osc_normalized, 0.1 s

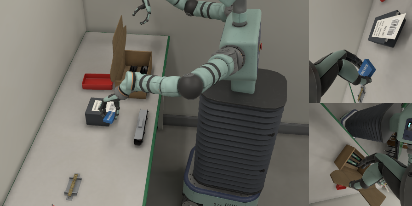R 589 -214 264, 60 42 -67, -79 41 -45, 51, tips 13 8 105, 18 72 106, 4 72 105. L 516 459 154, 1 36 -93, -100 7 1, 35, tips 13 -11 105, 18 -58 105, 4 -59 106. Base. Camera 5 1620 1270, 20 -74 -64, -97 -26 0

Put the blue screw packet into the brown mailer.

[0.004, 0.000, -0.002, 0.000, 0.000, 0.000, -0.29, 0.000, 0.000, 0.000, 0.000, 0.000, 0.000, 0.000, 0.000, 0.000, 0.003, -0.001, -0.002, 0.000, 0.000, 0.000, 0.49, 0.000, 0.000, 0.000, 0.000, 0.000, 0.000, 0.000, 0.000, 0.000, -0.027, -0.155, 0.054]
